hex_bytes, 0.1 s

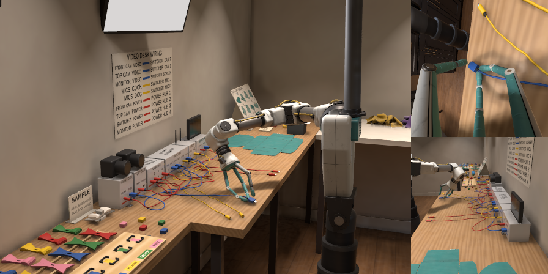R 170 701 1954, 43 77 -48, -51 64 57, 23, tips 0 -41 199, 5 3 199, -6 3 200. Base. Camera 717, 0 22 98, 100 0 0

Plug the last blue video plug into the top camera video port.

800800800800800800DFD800800800800800800800800800800800800
